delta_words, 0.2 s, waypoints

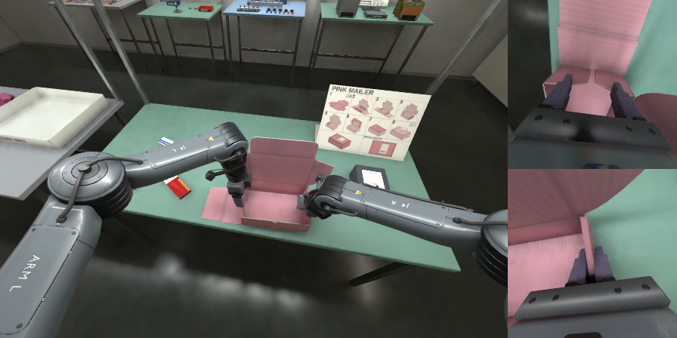R 206 673 359, 8 87 48, 99 -2 -12, 15. L -45 627 365, 9 100 -3, 15 2 99, 69. Base. Head 8 52. Camera 715, 0 79 62, 100 0 0

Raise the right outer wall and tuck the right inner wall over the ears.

R right 2 down 15 near 3 tipaway 0 close 1 L left 1 down 10 near 2 tipnear 1 tipleft 1 open 1 B500500500
